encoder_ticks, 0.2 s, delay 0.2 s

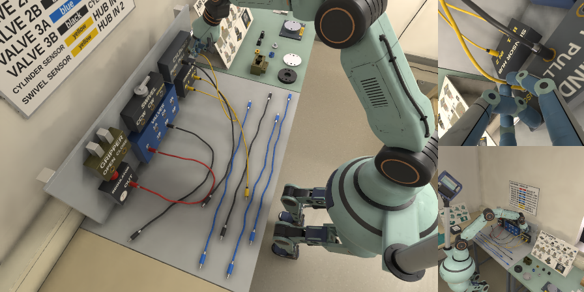R joints 24 34 66 17 50 -32, 638 -239 203, 41 0 -91, 91 0 41, 16, tips 0 28 100, 10 -5 145, -9 -4 144. Torso joints 216. Base. Camera 312 436 787, 17 -49 -86, -94 -34 1
2322,2431,2799,2245,2617,1687,16,0,28,100,10,-5,145,-9,-4,144,216,0,0,2048

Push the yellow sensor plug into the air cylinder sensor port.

2317,2447,2773,2242,2620,1694,18,0,28,101,3,10,146,-5,12,147,216,0,0,2048
